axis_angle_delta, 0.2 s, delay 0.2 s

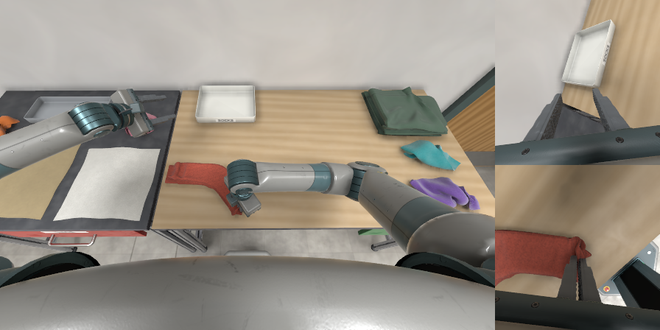R 350 22 816, 5 3 -100, -83 -56 -5, 5. L 654 290 990, 75 -35 -57, -66 -41 -62, 59. Base. Head 0 60. Camera 121 2 1509, 50 0 -87, 0 -100 0

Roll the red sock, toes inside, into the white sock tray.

right position: 0.0 0.0 -0.2; gripper: 0.0
left position: 0.6 -2.5 3.0; rotation: 0.61 -0.64 -0.47 44.3
base: 0.0 0.0 0.0
